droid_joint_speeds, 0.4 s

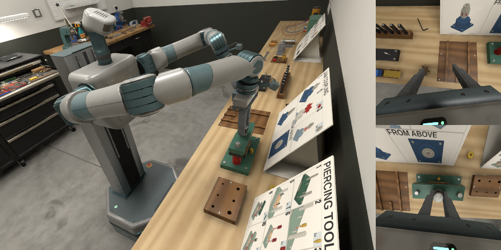R joints 110 9 -103 68 -68 88 63, 691 -7 129, 0 0 -100, -11 -99 0, 29. L joints 103 61 -86 125 -101 92 73, 584 336 128, 43 8 -90, 19 -98 0, 91. Torso joints 595. Base. Camera 815 -636 629, -41 70 -59, 89 44 -10

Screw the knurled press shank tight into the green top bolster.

[0.11, -0.04, -0.22, 0.00, 0.18, -0.13, 2.04, 1.00, 0.00, 0.00, 0.00, 0.00, 0.00, 0.00, 0.00, 0.29, 0.000, 0.000, 0.000, 0.000]
